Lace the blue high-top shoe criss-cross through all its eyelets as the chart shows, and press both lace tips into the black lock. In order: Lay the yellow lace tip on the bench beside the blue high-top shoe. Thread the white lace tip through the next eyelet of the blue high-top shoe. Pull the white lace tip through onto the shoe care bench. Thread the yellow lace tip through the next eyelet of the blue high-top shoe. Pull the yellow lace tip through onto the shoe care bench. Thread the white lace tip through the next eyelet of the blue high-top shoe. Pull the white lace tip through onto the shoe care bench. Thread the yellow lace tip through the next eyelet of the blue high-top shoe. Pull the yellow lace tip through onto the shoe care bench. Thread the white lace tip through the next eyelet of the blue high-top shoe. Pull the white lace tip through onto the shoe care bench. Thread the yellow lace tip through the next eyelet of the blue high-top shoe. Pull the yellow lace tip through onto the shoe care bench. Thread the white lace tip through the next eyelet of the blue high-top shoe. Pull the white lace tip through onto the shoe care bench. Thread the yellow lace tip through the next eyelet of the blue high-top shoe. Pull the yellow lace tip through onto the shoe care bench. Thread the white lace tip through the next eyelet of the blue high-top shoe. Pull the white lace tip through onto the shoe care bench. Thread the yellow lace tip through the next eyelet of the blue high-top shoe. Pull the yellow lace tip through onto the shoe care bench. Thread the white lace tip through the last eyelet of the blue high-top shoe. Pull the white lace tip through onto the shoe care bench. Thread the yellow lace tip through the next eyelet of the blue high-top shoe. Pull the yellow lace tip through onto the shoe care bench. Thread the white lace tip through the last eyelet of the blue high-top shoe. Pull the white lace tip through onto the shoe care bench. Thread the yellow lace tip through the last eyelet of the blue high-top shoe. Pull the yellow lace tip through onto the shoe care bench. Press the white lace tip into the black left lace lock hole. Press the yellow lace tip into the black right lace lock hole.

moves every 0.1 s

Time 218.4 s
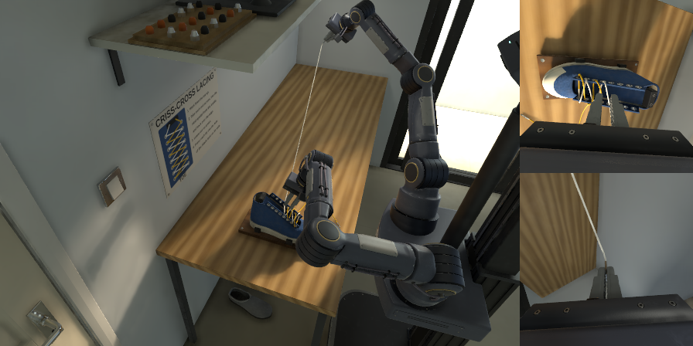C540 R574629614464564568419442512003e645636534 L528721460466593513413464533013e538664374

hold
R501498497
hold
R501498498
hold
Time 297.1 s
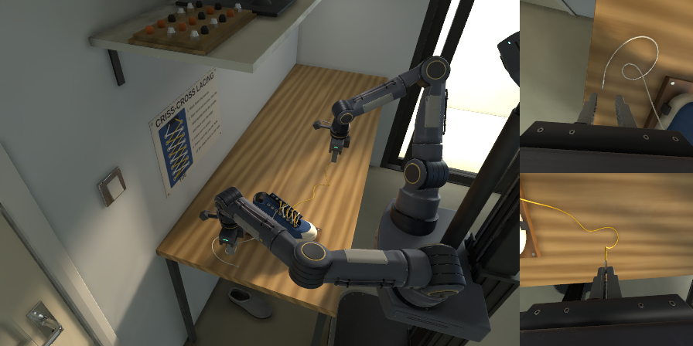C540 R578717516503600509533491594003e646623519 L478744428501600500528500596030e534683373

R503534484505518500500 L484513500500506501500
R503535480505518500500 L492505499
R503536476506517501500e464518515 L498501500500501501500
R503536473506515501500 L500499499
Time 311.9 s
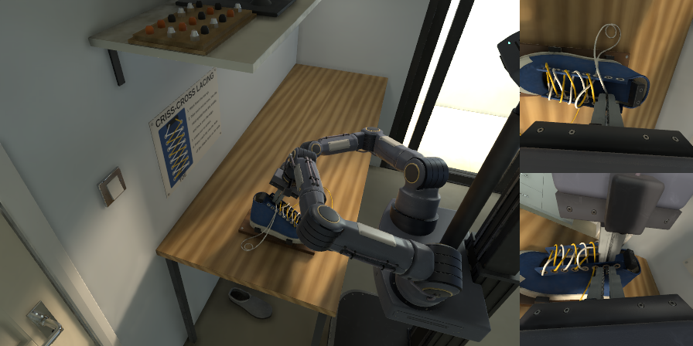C540 R519726475443541429423444530008e624712550 L518726470467593513413464534003e539662384

R500499499500500500497
hold
hold
hold
hold
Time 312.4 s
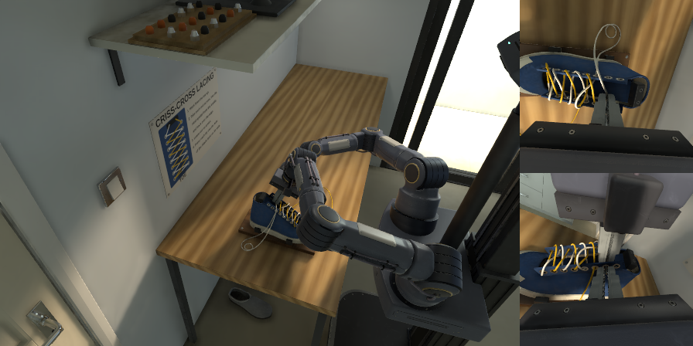C540 R519726475443541429423444530003e623712550 L518726470467593513413464534003e539662384

hold
R501499499501500500497
hold
hold
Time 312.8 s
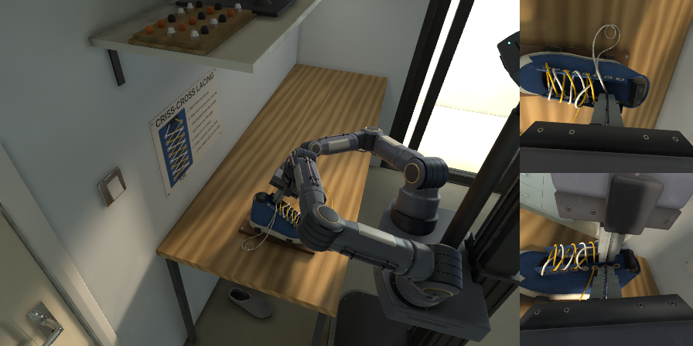C540 R519726475443542429423444530003e623712550 L518726470467593513413464534003e539662384

R501500498500500500504
hold
hold
R501499499
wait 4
R501499498
hold
hold
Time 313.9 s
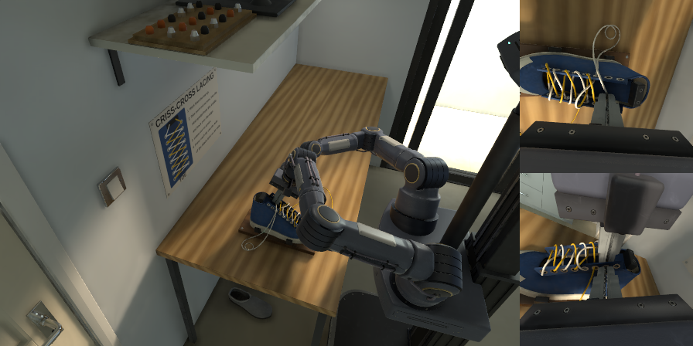C540 R519726475443541429423444530003e623711550 L518726470467593513413464534003e539662384

L500499499500499500510
hold
hold
L500500499500500501500
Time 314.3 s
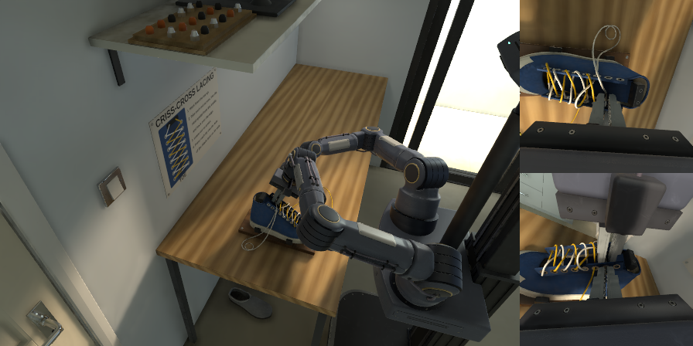C540 R519726475443541429423444530003e623711550 L517726470467593513413464533012e539662384

L501500499
hold
R501499500 L501498498
R502499502 L500498495
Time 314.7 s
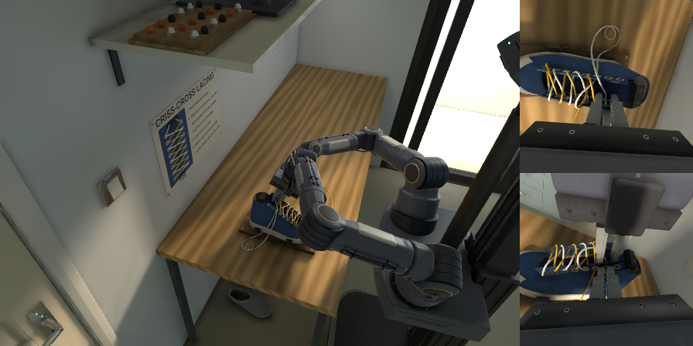C540 R520726475443542429422444530003e623711550 L517726470466593513413464533013e539662384

R504499507 L499497491e498502492
R505498512e508506501 L498496488
R507495519502501499500e511500503 L498496487
R509489525505502497500 L498497490
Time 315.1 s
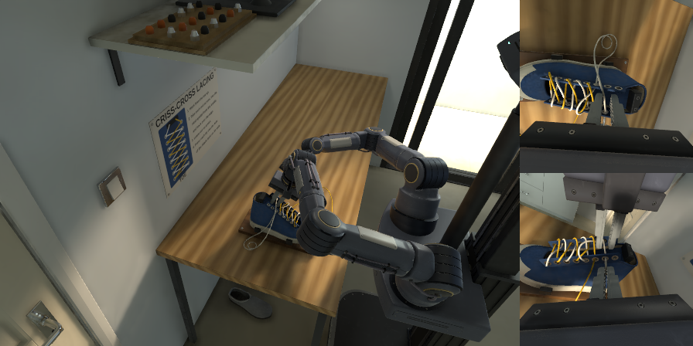C540 R522725481443543430422445530003e627712550 L516725465466593513413464533013e539662381

R511481532508504495500 L499498493
R512474537511506493500
R513468541513507491500 L501499498
R514465543514508490500e512444503
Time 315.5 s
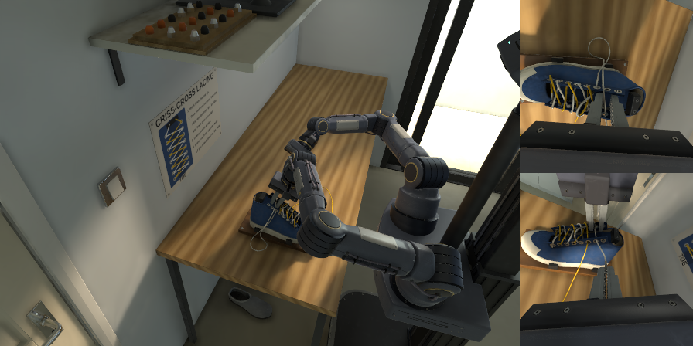C540 R527714497443559443419449528003e633695554 L516724464466593513413464533013e539661379

R514465543515508490500e511448499
R514465543515508491500
R513464543514508491500
R513465542514507490500
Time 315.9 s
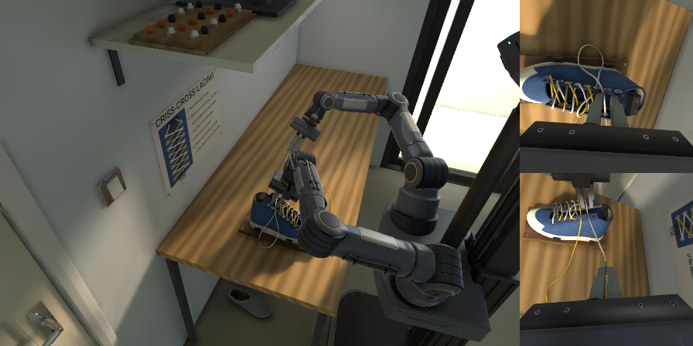C540 R532700516447576463415454528003e639674553 L516724464466593513413464533013e539661379

R514464542514507490500
R514464542515508490500e500461486
R515463545515508490500e498464485
R515463544515508490500e495467484
